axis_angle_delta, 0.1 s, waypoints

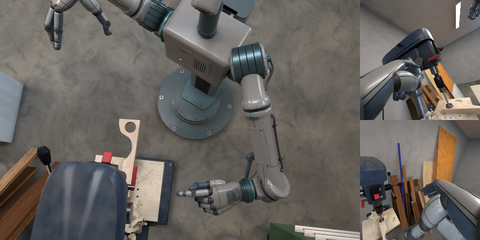R 358 -167 456, 46 38 -80, 82 -53 22, 93, tips 15 -10 122, 21 103 119, 4 105 123, -13 105 119, -28 101 98. L 513 225 216, 41 -73 -55, -55 28 -78, 0, tips 32 -78 95, 29 -110 116, 5 -29 74, -8 -26 69, -19 -28 65. Camera 497 172 1088, -15 -9 -98, -53 85 0

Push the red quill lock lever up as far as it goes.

right position: 0.0 0.1 0.0
left position: 0.8 -3.1 0.0; rotation: 0.42 -0.60 -0.68 8.8; thumb: 0.0 0.0 0.0; index: 0.0 0.0 0.0; middle: 0.0 0.0 0.0; ring: 0.0 0.0 0.0; little: 0.1 0.0 0.1
